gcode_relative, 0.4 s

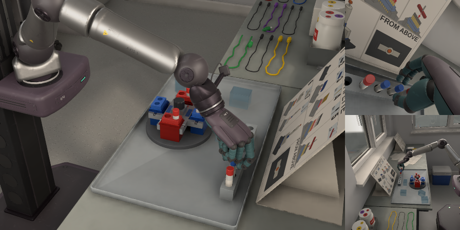R 724 -179 88, 0 0 -100, 97 -25 0, 24, tips 15 27 124, 24 66 125, 6 66 125, -10 40 66, -21 40 59. Base. Camera 882 -968 778, -30 76 -58, 93 36 -1

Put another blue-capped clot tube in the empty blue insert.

G91 G1 X0.0 Y0.0 Z0.0 A0.0 B0.0 C0.0 S12.9
M100 (thumb) 0.1 4.4 0.0
M100 (index) 0.0 -4.8 0.0
M100 (middle) 0.0 -4.8 0.0
